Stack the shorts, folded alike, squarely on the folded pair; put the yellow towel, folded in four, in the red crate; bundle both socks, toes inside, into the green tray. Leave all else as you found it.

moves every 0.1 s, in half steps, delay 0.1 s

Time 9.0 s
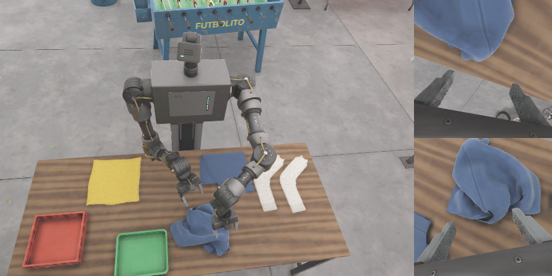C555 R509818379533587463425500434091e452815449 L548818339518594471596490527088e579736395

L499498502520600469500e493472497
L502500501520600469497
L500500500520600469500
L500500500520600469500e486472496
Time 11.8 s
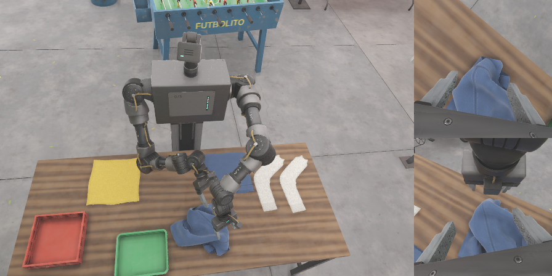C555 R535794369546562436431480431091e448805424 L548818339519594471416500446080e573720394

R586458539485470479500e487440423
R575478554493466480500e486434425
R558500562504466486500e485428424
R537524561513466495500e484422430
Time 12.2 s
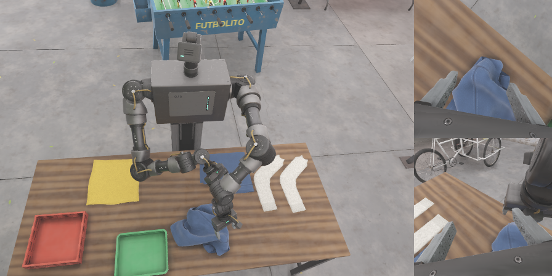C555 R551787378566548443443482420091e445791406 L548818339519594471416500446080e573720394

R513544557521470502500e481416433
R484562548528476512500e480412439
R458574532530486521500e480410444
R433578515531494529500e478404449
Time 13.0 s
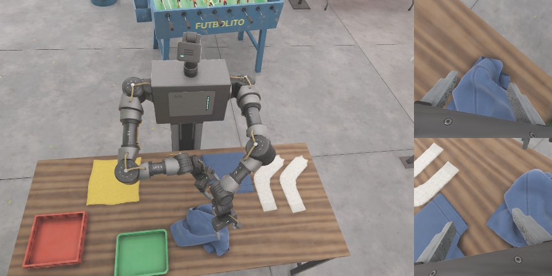C555 R533812388556579475455503411091e436756383 L548818339519594471416500446080e573720394

R400532475519522532500e487434484
R409522474514522528500e489446489
R422514478510522524500e493454491
R442508484507518518500e494468493
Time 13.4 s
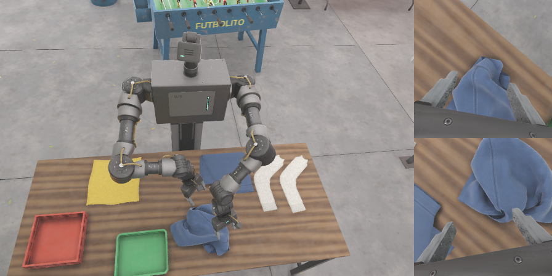C555 R513819382534591477441502420091e433743379 L548818339519594471416500446080e573720394

R463502489504510510500e497476497
R483500495502504505500e498490499
Re502498501
hold
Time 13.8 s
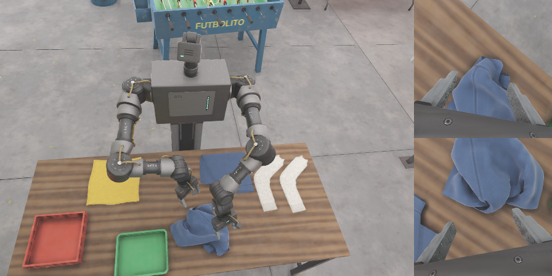C555 R506819380526594478435500424091e432738378 L548818339519594471416500446080e573720394

hold
R502502501500500500497
R505506498499500502500 L501504503499502502500
R512512492500500504500 L503512503498502506497
R521520485501500507497 L508522506497502512500
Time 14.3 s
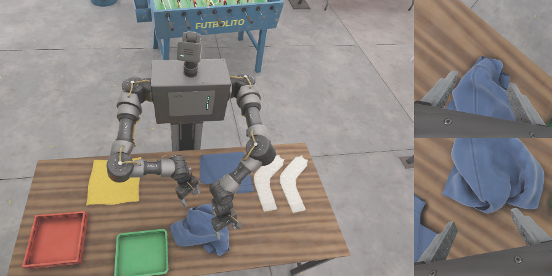C555 R506820380526594478435500424088e433738378 L548818339518594471416500446080e573720394

R530528480502502510494 L511530509495504517500
R536534476503502512500 L511536509493504521497
R537536474503500512496 L511540509495504522495
R536536476502500512500 L511538509495504522500
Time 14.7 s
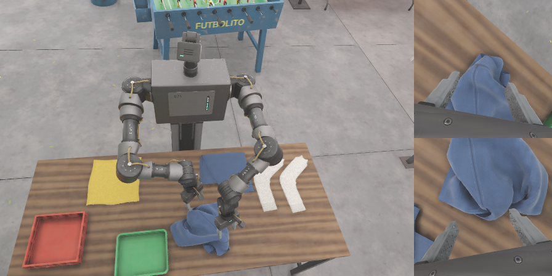C555 R512826376519596480435497424082e442740379 L550824340508594467415489448075e584724395

R534536475502500512497 L511538511493504521500
R534536475502500512500 L509536510494504519500
R532538477502500510500 L509538508494504519500
R522548483501500507500 L502546496496504514500
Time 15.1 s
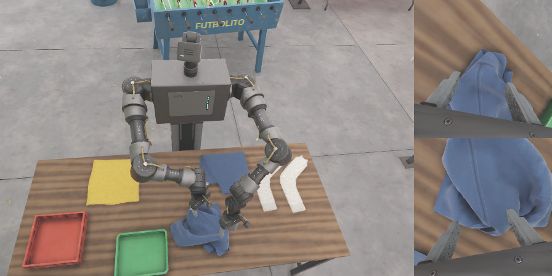C555 R520833370510598482435493424076e456744382 L552832342493593464417474451072e596731399

R510554487 L496554483499502506497
R503556488e514530513 L490554478500500500497
R500552489e512526512 L488550477500500500497
R501538494 L493538486
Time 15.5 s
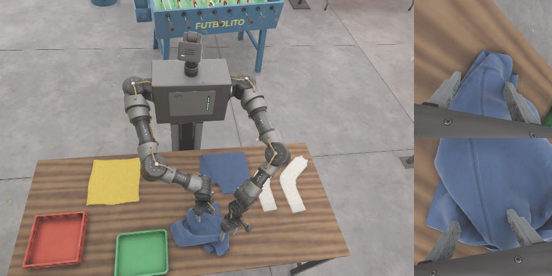C555 R523844367507598483436491424076e463750385 L552843340487592463418469453069e596740400

R503524497 L498524490498500499500
L502512496
hold
R498500499
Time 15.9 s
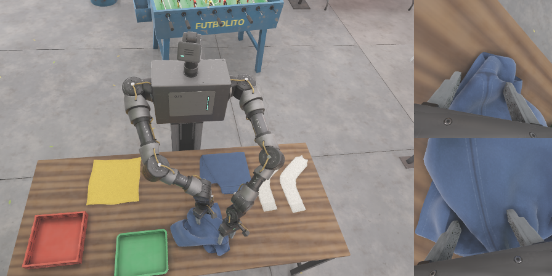C555 R523850366507598482436491424076e465753387 L551849337487592462417469453069e592745400

hold
hold
R502508501 L499504497
R500512500500500500490 L499510497500500500492
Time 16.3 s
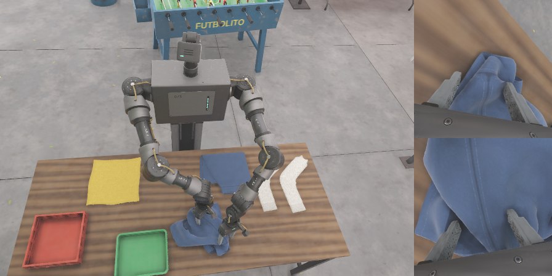C555 R523850366507598482436491424075e465753387 L551849337487592462417469453069e592745400

R500510500
L499504497
hold
R499500502 L500500500
